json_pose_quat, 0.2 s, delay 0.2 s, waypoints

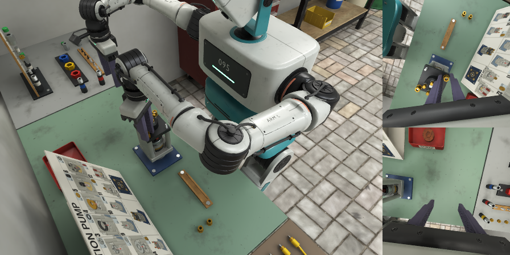R 377 -361 192, 0 0 -100, 4 -100 0, 77. L 400 -49 185, 0 0 -100, 83 56 0, 23. Base. Camera 574 458 815, -36 -54 -76, -82 57 -1
{"right": {"position": [0.377, -0.361, 0.192], "rotation": [0.000, -1.000, -0.020, -0.001], "gripper": 0.077}, "left": {"position": [0.400, -0.049, 0.185], "rotation": [0.001, -0.472, -0.882, -0.001], "gripper": 0.023}, "base": [0.000, 0.000, 0.000]}

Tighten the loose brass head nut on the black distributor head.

{"left": {"position": [0.401, -0.047, 0.183], "rotation": [0.001, -0.393, -0.920, -0.001]}}
